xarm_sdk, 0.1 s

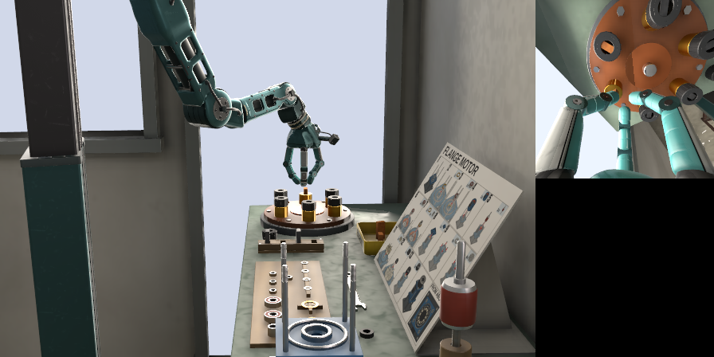R 494 264 101, -1 -1 -100, -97 -25 2, 17, tips 0 -19 151, 14 8 150, -14 8 150. Camera -9 -1375 505, 23 95 -23, 97 -24 -2
arm.set_servo_cartesian([494.4, 263.5, 100.8, 179.1, -0.4, -75.3])
arm.set_gripper_position(99)
arm.move_thumb(0.0, -18.5, 150.9)
arm.move_index(14.2, 8.2, 150.4)
arm.move_middle(-13.7, 7.9, 150.2)

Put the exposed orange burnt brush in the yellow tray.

arm.set_servo_cartesian([503.8, 274.4, 84.1, 179.8, -0.1, -74.2])
arm.set_gripper_position(134)
arm.move_thumb(0.0, -20.1, 152.5)
arm.move_index(17.2, 10.2, 152.3)
arm.move_middle(-16.5, 9.3, 152.1)
